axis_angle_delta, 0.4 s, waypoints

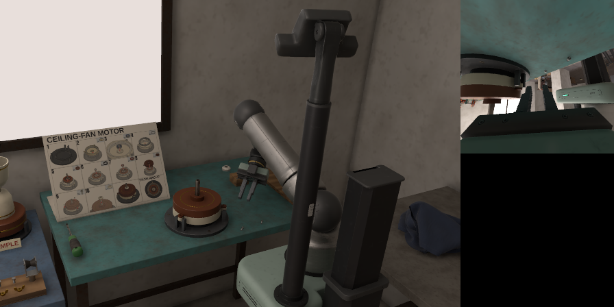R 473 -20 883, -52 61 -60, -73 -68 -5, 21. Camera -845 798 1748, 79 -45 -41, -47 -88 6

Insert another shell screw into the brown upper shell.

position: -4.2 0.5 -3.9; rotation: 0.22 0.76 -0.61 7.3; gripper: 2.1
